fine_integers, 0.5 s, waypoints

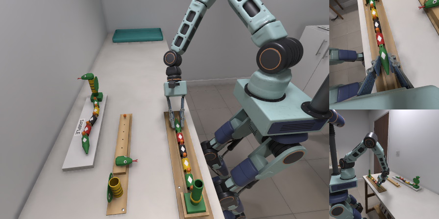R 371 -18 40, -1 58 -82, 100 1 -1, 26. Base. Camera 478 553 589, -7 -77 -63, -100 10 -1
37129,-1848,3955,-18595,-18698,-5860,2598,0,0,0

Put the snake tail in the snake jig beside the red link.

37120,-1883,3843,-18721,-18694,-5926,4214,7,0,-3
